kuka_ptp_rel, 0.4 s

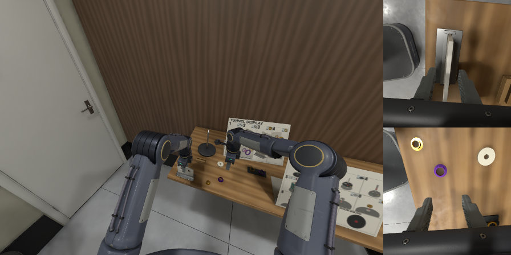R joints 6 47 21 77 -39 66 -45, 562 -169 151, 0 0 -100, 96 -29 0, 46. L joints -25 59 -21 75 -2 52 88, 566 91 85, 0 0 -100, 96 -26 0, 34. Torso joints 594. Base. Camera 62 6 773, 81 7 -59, 9 -100 0

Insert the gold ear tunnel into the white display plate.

R: PTP_REL {A1 -11.41, A2 4.01, A3 -7.64, A4 5.55, A5 2.87, A6 -9.04, A7 38.16}
R: GRIP(79.7)
L: PTP_REL {A1 2.21, A2 -7.52, A3 -1.22, A4 1.50, A5 -1.16, A6 4.63, A7 -4.55}
